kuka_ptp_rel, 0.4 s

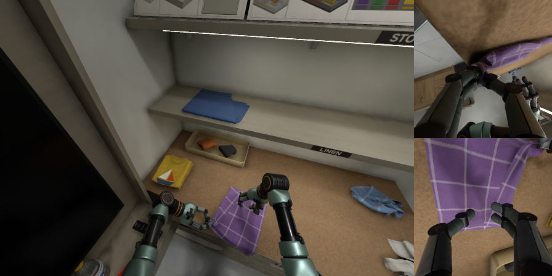R joints 5 2 96 17 -95 -69, 471 -187 890, 10 26 -96, 31 91 28, 28, tips 0 -23 145, 12 22 147, -12 22 147. L joints 6 -7 71 46 -87 139, 410 -7 850, -11 -80 -59, 85 -39 37, 0, tips 0 1 144, 12 -3 148, -12 -1 146. Torso joints 850. Base. Head 0 42. Camera 137 0 1619, 74 0 -67, 0 -100 0

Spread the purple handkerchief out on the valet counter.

R: PTP_REL {A1 9.44, A2 -4.37, A3 -13.38, A4 -9.18, A5 0.87, A6 -9.66}
R: GRIP(28.5)
L: PTP_REL {A1 -0.07, A2 -0.01, A3 0.11, A4 -0.01, A5 -0.02, A6 0.01}
